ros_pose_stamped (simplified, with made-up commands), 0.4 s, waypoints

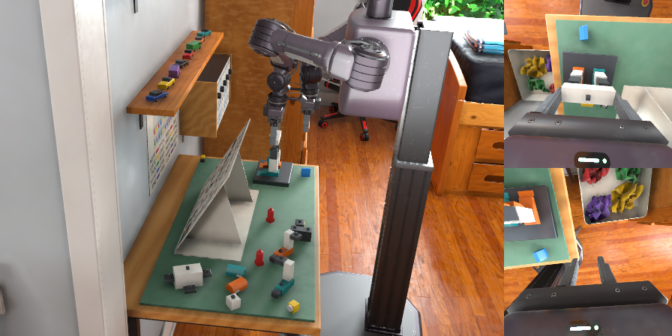R 258 -326 139, 0 0 -100, 6 -100 0, 36. L 350 -146 162, 1 0 -100, -4 100 0, 92. Base. Camera 94 1689 954, 16 -88 -45, -98 -20 4
right_pose: {position: {x: 0.2581, y: -0.3256, z: 0.1393}, orientation: {x: -1.000, y: -0.031, z: -0.001, w: 0.001}}
right_gripper: {position: 0.0360}
left_pose: {position: {x: 0.3503, y: -0.1463, z: 0.1620}, orientation: {x: -0.021, y: 1.000, z: -0.001, w: 0.003}}
left_gripper: {position: 0.0916}
base: {forward: 0.0000, left: 0.0000, turn_left: 0.000}

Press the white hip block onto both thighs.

right_pose: {position: {x: 0.2582, y: -0.3257, z: 0.1393}, orientation: {x: -1.000, y: -0.031, z: -0.001, w: 0.001}}
left_pose: {position: {x: 0.3486, y: -0.1456, z: 0.1473}, orientation: {x: -0.022, y: 1.000, z: -0.001, w: 0.003}}
left_gripper: {position: 0.0860}
base: {forward: -0.0001, left: 0.0000, turn_left: 0.000}
